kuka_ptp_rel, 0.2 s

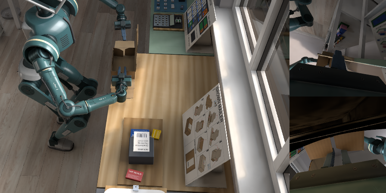R joints 40 43 -55 87 -31 62 -96, 447 -68 72, -11 99 0, -99 -11 -1, 21. L joints 30 82 -55 100 140 -50 89, 403 305 -6, 23 -78 -58, 96 28 0, 0. Torso joints 265. Base. Camera 696 -1431 1417, -5 65 -75, 99 10 2

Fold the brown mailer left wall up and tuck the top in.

R: PTP_REL {A1 -0.06, A2 -0.04, A3 0.00, A4 -0.11, A5 0.00, A6 0.07, A7 -0.11}
R: GRIP(22.0)
